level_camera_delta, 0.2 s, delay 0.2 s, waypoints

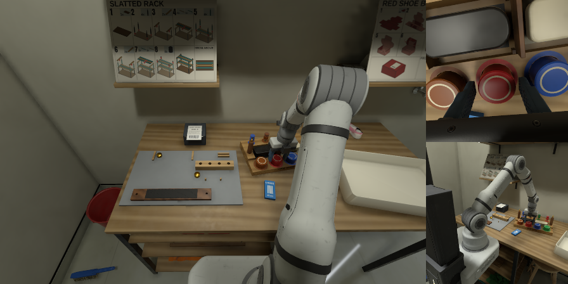R 308 669 584, 0 100 0, 99 0 13, 61. Base. Head 0 44. Camera 733, 0 69 72, 100 0 0

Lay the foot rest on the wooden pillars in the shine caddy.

R499490500 B501500500
